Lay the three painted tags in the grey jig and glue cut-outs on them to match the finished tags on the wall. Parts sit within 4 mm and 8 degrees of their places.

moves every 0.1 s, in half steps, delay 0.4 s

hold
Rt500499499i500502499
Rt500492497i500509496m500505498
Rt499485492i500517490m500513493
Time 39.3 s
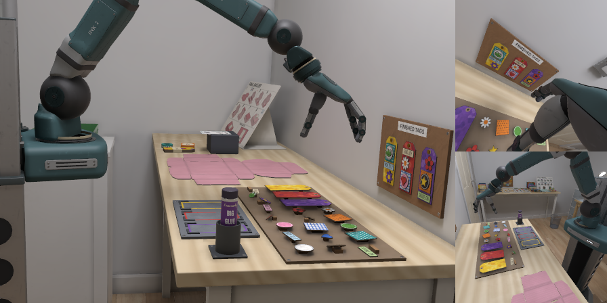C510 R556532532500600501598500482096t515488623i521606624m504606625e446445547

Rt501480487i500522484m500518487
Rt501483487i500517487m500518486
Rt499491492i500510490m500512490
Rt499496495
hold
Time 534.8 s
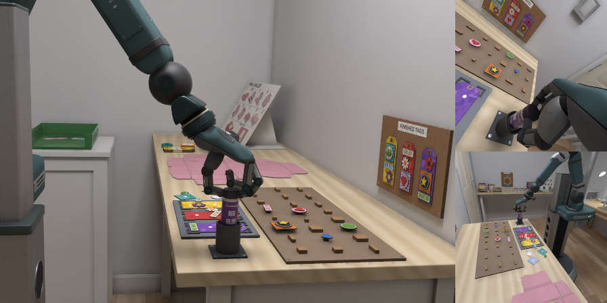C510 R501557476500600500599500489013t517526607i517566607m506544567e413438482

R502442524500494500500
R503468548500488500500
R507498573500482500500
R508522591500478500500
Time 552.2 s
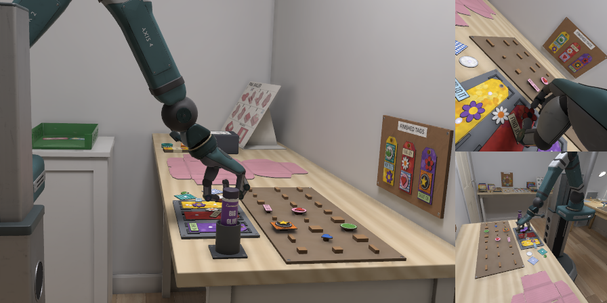C510 R499574530499600504596500527014t518526606i517567608m506544567e427447500

Rt499501499i501495498 B475500500
hold
hold
hold
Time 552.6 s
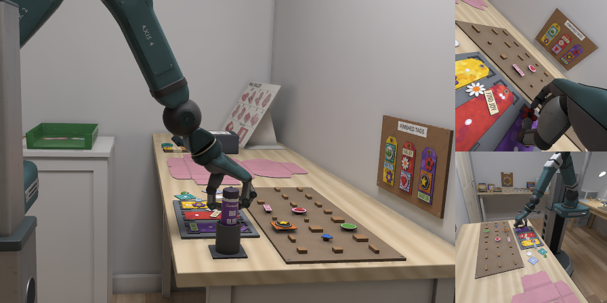C510 R502574511499600505596500527014t518526606i517567608m506544567e430447484

hold
hold
hold
R501516498
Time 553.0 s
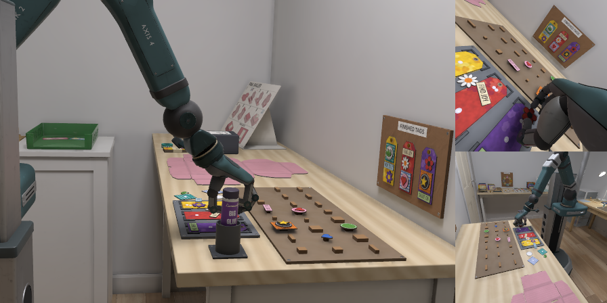C510 R502574508499600504596500527014t518526607i517566608m506544567e431447478

R501530496500502500500
R501530498
R500520500
R498512499
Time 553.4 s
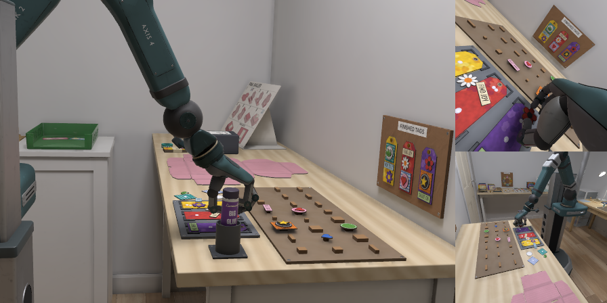C510 R502574508499600505596500527014t518526607i517566608m506544567e431447478

R500508500t499501499i501497498
R500506500t499500500i500499500
Rt500499500i500501500
Rt500496500i500503500
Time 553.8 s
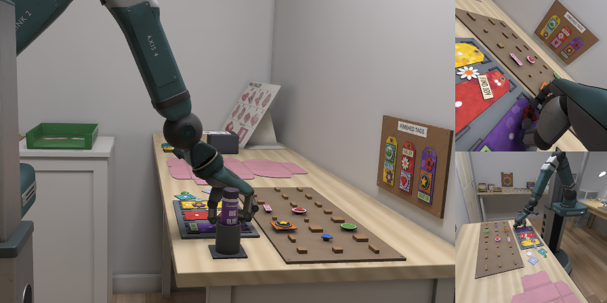C510 R502580507499600505596500527014t518526607i517566608m506544567e435450479

Rt500494500i499506500
Rt499496500i499506500m500500503
Rm500500505
Rm500500506
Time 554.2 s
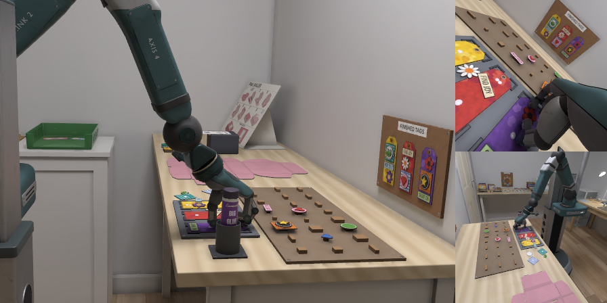C510 R502581507499600505596500527015t517525607i517567608m506544567e436451480

Rt500501500
Rm500500503
hold
hold
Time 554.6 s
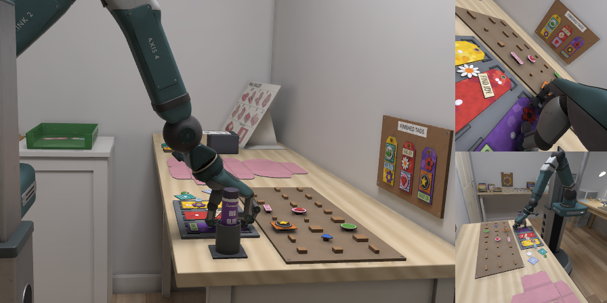C510 R502581507499600505596500527023t516520607i517573608m506543570e436451480

R500492500
R500482500500500500500i500499500
R497470503500498500500t500503499i500497499m500500499
R489464511498496499500t500500499i500499500m499500500
R472472528498488499500t500502499i500498499m500500499
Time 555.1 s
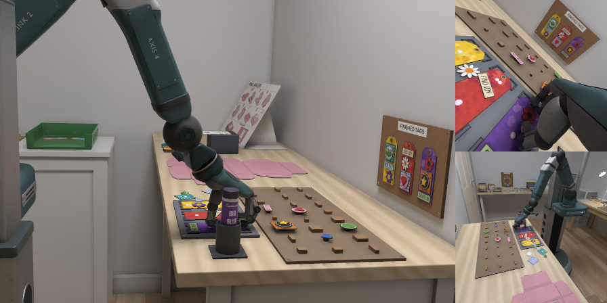C510 R502580507499600505596500527022t517521607i517573608m506543574e436451480

R456484543496482499500t500500501i500499500m500500501
R448496553496478499500t500500501i500499500
R447502555496476499500i500500501
R459502547496480499500i500501500
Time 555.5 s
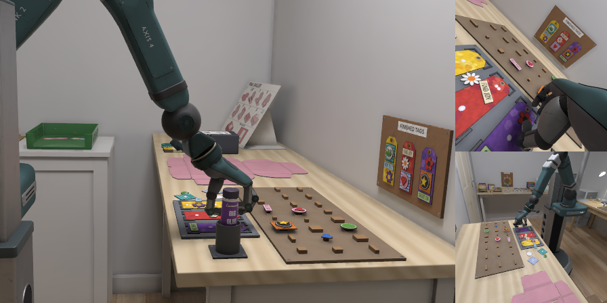C510 R501574509499600504596500529020t517522606i517571608m506543574e432447479

R471502532498486499500
R483500517
R493500508
hold
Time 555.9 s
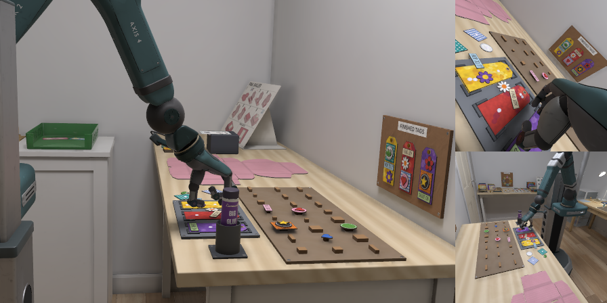C510 R490573519500600501590500544019t517523607i517571608m506543575e426445482

hold
B501500500
B510500500
B525500500
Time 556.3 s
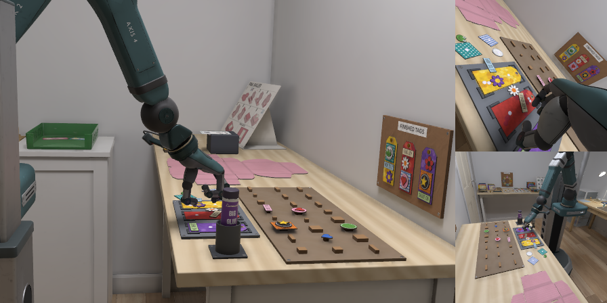C510 R487573522500600500588500548020t516523607i517571607m506543575e425445483

B539500500
B547500500
B547500500
B539500500
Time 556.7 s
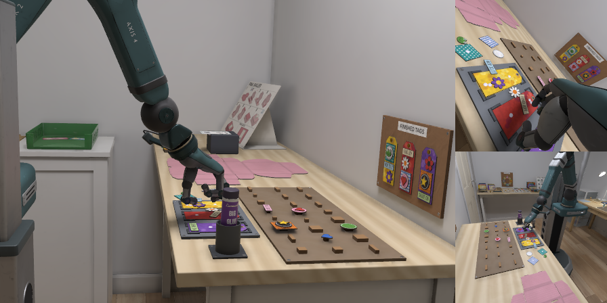C510 R487573525500600501588499548020t516523607i517571607m506543575e424445485

B524500500
hold
hold
hold
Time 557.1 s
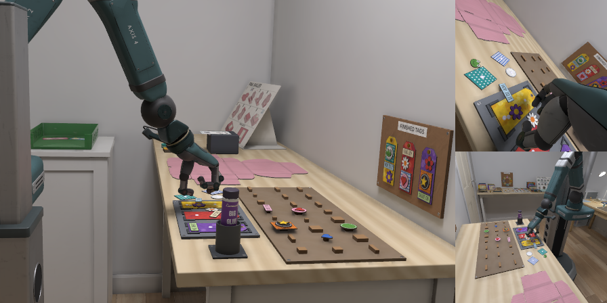C510 R484573545500600500588500548020t516523607i517571607m506543575e421445503

hold
hold
hold
R501520498
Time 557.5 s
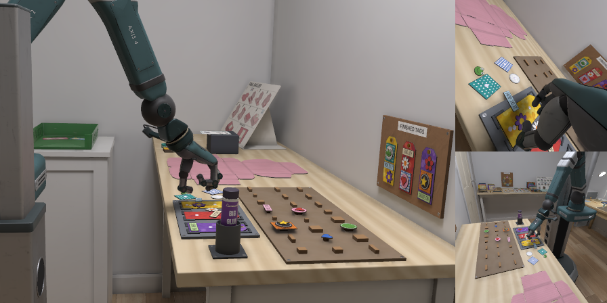C510 R483573548500600500588500548020t516523607i517571607m506543575e420445509

R501538498
R503536499
R501524498
R498516499
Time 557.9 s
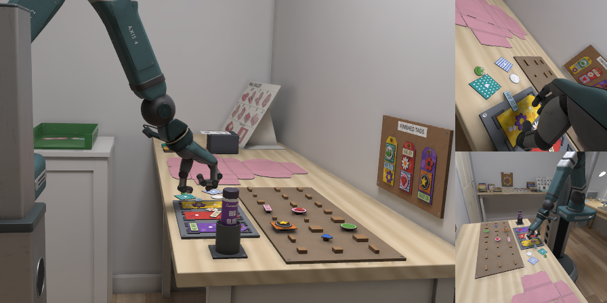C510 R483574548500600500588499548020t516523607i517571607m506543575e420445509

R500510500
hold
hold
Rt501505500i501496501
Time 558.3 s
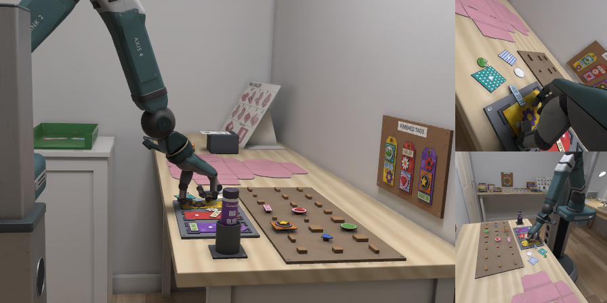C510 R483581548500600500588500548020t516523607i517571607m506543575e426448512

hold
Ri500495501
Ri500495500
Rt500501500i500496500
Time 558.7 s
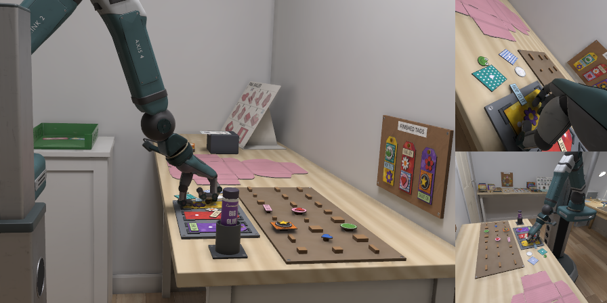C510 R483581548500600500588500548020t517523607i517571607m506543575e426449512

Rt500497500i500499500
Rt499500499i500498499m500500498
Rt500502499i501496499m500500497
Rm500500497
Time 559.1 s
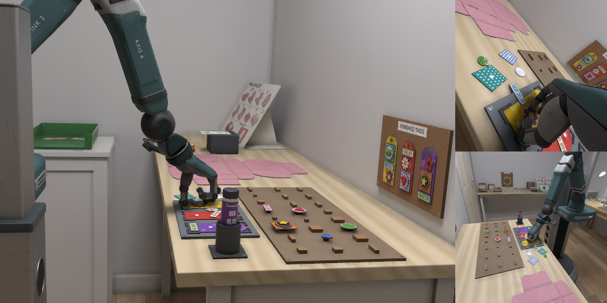C510 R483581548500600500588499548012t517527607i518565608m506543575e426449512

Rm500500497
Rm500500497
Rm500500497
Rm500500497
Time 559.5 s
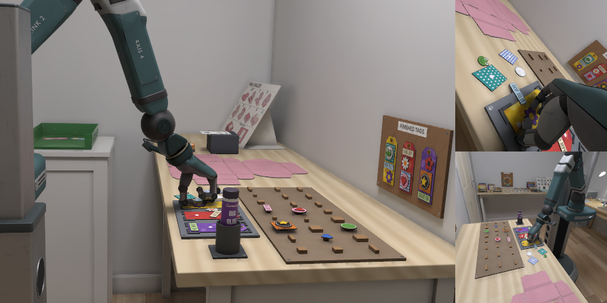C510 R483581548500600500588500548012t517527606i518564607m506543572e426449512

R500498500
R500490500
R500476496
R498460489500502500500
